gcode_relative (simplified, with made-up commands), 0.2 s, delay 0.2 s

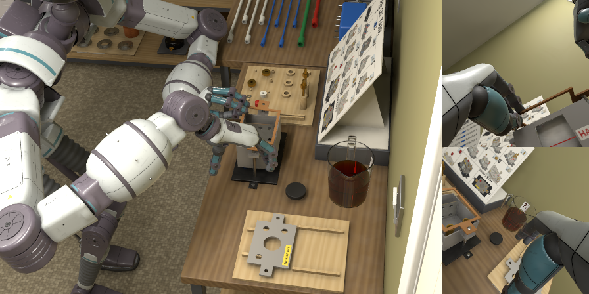R 665 -277 1040, 0 0 -100, 94 34 0, 118, tips 21 -12 152, 30 127 154, 6 127 154. L 615 -2 982, 100 -1 -9, -9 -5 -99, 0, tips 21 -48 152, 33 -66 154, 9 -67 154. Base. Camera 934 -1412 2238, -19 69 -70, 98 20 -7

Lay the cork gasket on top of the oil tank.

T2 G91 G1 X-1.3 Y0.0 Z-0.3
